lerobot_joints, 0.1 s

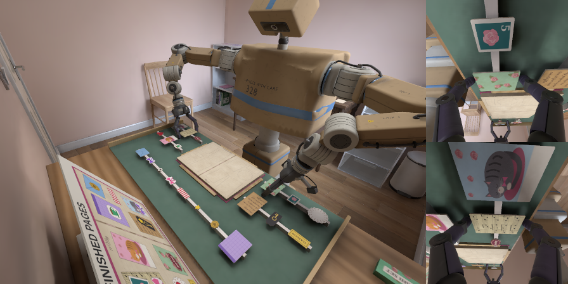R joints 105 74 -121 124 -54 9 -41, 283 -307 27, 0 42 -91, -100 1 0, 93, tips 0 -55 146, 0 55 146. L joints 93 60 -108 129 -53 0 -25, 290 217 28, -1 -43 -90, 100 -2 0, 82, tips 0 50 146, 0 -49 147. Torso joints 450. Base. Camera 798 448 524, -58 -63 -52, -74 67 2
{"right_j1.pos": 105.1, "right_j2.pos": 74.4, "right_j3.pos": -121.5, "right_j4.pos": 124.3, "right_j5.pos": -53.8, "right_j6.pos": 9.1, "right_j7.pos": -41.4, "right_grip.pos": 74, "right_thumb_x.pos": 0.0, "right_thumb_y.pos": -55.3, "right_thumb_z.pos": 146.0, "right_index_x.pos": 0.0, "right_index_y.pos": 54.6, "right_index_z.pos": 146.1, "left_j1.pos": 93.2, "left_j2.pos": 59.9, "left_j3.pos": -108.2, "left_j4.pos": 128.9, "left_j5.pos": -53.0, "left_j6.pos": 0.1, "left_j7.pos": -25.4, "left_grip.pos": 65, "left_thumb_x.pos": 0.0, "left_thumb_y.pos": 49.5, "left_thumb_z.pos": 145.9, "left_index_x.pos": 0.0, "left_index_y.pos": -48.9, "left_index_z.pos": 146.8, "t1.pos": 450.0, "forward.pos": 0.0, "left.pos": 0.0, "turn_left.pos": 0.0}

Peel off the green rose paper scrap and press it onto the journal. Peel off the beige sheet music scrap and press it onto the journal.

{"right_j1.pos": 105.7, "right_j2.pos": 74.9, "right_j3.pos": -121.1, "right_j4.pos": 124.8, "right_j5.pos": -54.5, "right_j6.pos": 9.4, "right_j7.pos": -41.2, "right_grip.pos": 75, "right_thumb_x.pos": 0.0, "right_thumb_y.pos": -55.4, "right_thumb_z.pos": 146.6, "right_index_x.pos": 0.0, "right_index_y.pos": 54.8, "right_index_z.pos": 146.2, "left_j1.pos": 93.7, "left_j2.pos": 60.1, "left_j3.pos": -107.9, "left_j4.pos": 129.4, "left_j5.pos": -53.4, "left_j6.pos": 0.4, "left_j7.pos": -25.1, "left_grip.pos": 65, "left_thumb_x.pos": 0.0, "left_thumb_y.pos": 49.6, "left_thumb_z.pos": 146.2, "left_index_x.pos": 0.0, "left_index_y.pos": -48.9, "left_index_z.pos": 145.8, "t1.pos": 449.9, "forward.pos": 0.0, "left.pos": 0.0, "turn_left.pos": 0.0}
